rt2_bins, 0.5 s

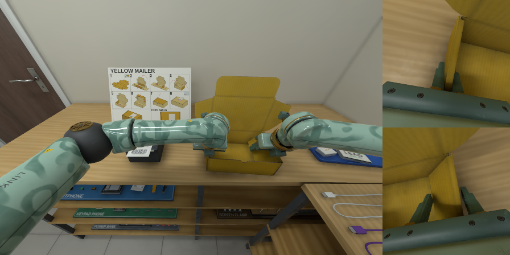R 560 -278 40, 52 -2 -86, -6 -100 -1, 60. L 570 -67 24, 48 -5 -87, -9 -100 0, 9. Base. Head 0 37. Camera 208 0 413, 80 0 -60, 0 -100 0

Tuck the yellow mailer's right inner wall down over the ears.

0 125 115 121 119 136 118 209 128 128 128 128 128 128 255 128 128 128 128 128
